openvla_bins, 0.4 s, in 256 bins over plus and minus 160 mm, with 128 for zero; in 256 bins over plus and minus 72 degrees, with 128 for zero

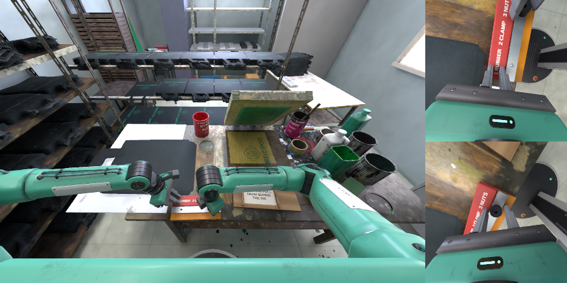R -10 262 564, 1 71 71, 57 58 -58, 38. L -148 241 592, 42 64 65, 1 71 -70, 14. Base. Head 0 45. Camera 625, 0 -71 -71

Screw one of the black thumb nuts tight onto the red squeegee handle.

128 128 128 128 113 113 87 128 128 128 128 128 128 32 128 128 128 128 128
